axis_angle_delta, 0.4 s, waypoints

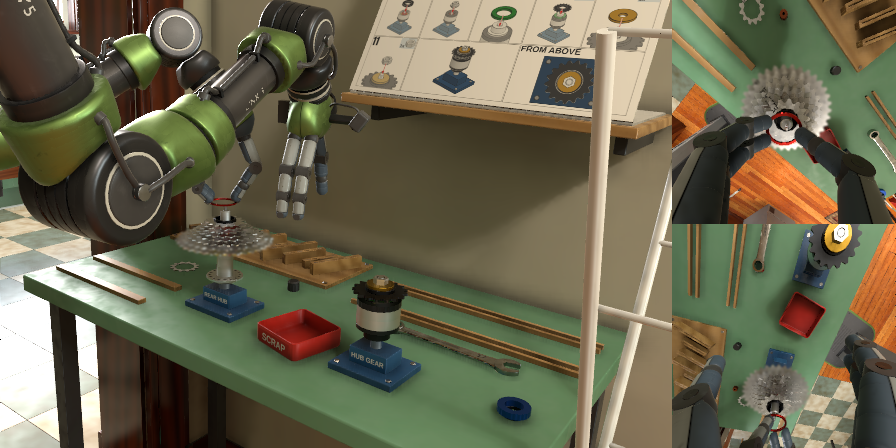R 584 12 200, 0 0 -100, -79 -61 0, 126, tips 0 -75 146, 12 74 147, -12 74 147. L 519 144 183, 0 0 -100, 85 -53 0, 24, tips 0 20 145, 12 -21 146, -12 -21 146. Base. Camera 50 -757 435, 58 76 -28, 80 -60 5

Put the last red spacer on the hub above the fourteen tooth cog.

right position: -0.1 0.1 0.1; rotation: -0.95 0.32 0.04 0.1; index: 0.0 0.0 0.0; middle: 0.0 0.0 0.0
left position: 0.0 -0.1 -1.7; rotation: -0.87 0.24 -0.43 0.2; gripper: 0.9; thumb: 0.0 -0.6 -0.2; index: 0.0 0.5 -0.1; middle: 0.0 0.3 -0.2
base: 0.0 0.0 0.0
